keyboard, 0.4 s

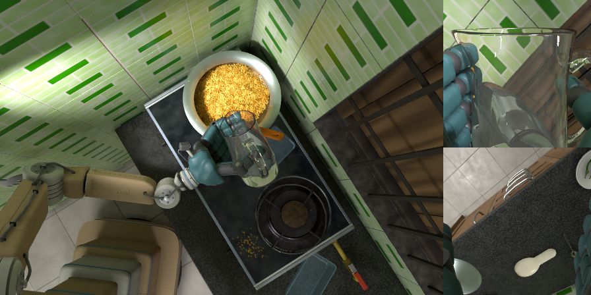R 132 1100 -740, 0 100 0, 12 0 99, 156, tips 0 -96 181, 43 93 184, 14 93 184, -14 93 184, -43 93 184. L 58 1106 130, 83 -12 54, 31 -71 -63, 93, tips 0 62 180, 43 -57 183, 14 -57 183, -14 -57 183, -43 -57 183. Camera 1369, -1 100 10, 100 1 0

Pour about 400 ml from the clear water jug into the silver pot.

L> d5 w10 k2 l1 x15
